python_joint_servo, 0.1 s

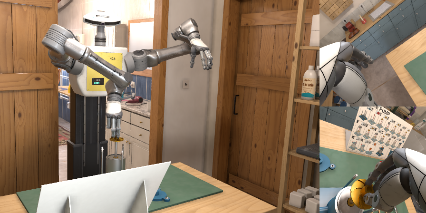R joints 98 46 -106 114 -120 79 -53, 554 -144 250, 0 0 -100, 85 -52 0, 11, tips 16 35 134, 26 65 136, 7 60 135, -11 46 60. L joints 69 97 -40 136 87 -80 61, 521 341 553, 0 0 -100, -100 0 0, 104, tips 9 10 133, 25 -112 135, 7 -113 135, -11 -113 131. Torso joints 928. Base. Camera 1878 -829 626, -81 56 -16, 56 83 4
right.servo_j([1.707, 0.799, -1.842, 1.986, -2.100, 1.382, -0.920])
right.gripper.move(0.011)
right.move_thumb(0.016, 0.035, 0.134)
right.move_index(0.026, 0.065, 0.136)
right.move_middle(0.007, 0.060, 0.135)
right.move_ring(-0.011, 0.046, 0.060)
left.servo_j([1.210, 1.695, -0.691, 2.371, 1.513, -1.395, 1.072])
left.gripper.move(0.104)
left.move_thumb(0.009, 0.010, 0.133)
left.move_index(0.025, -0.112, 0.135)
left.move_middle(0.007, -0.113, 0.135)
left.move_ring(-0.011, -0.113, 0.131)
torso.move(0.928)
base.move(0.000, 0.000, 0.000)

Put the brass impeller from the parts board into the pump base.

right.servo_j([1.702, 0.800, -1.844, 1.988, -2.107, 1.380, -0.917])
right.gripper.move(0.000)
right.move_thumb(0.013, 0.054, 0.127)
right.move_index(0.023, 0.051, 0.131)
right.move_middle(0.006, 0.055, 0.132)
right.move_ring(-0.011, 0.045, 0.061)
